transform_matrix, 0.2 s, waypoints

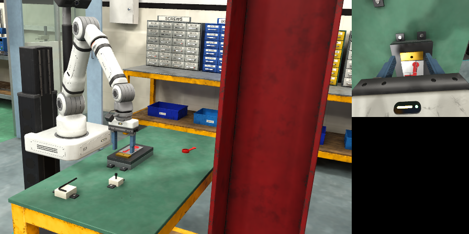R 489 -206 73, 2 -2 -100, -100 0 -2, 68. Base. Camera 1186 -1329 573, -38 89 -27, 91 40 5
matrix: 0.004 -1.000 0.016 0.489 -1.000 -0.005 -0.018 -0.206 0.018 -0.016 -1.000 0.073; gripper: 0.068
base: 0.000 0.000 0.000

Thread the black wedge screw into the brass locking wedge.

matrix: 0.028 -0.982 0.184 0.506 -0.993 -0.049 -0.110 -0.238 0.117 -0.180 -0.977 0.097
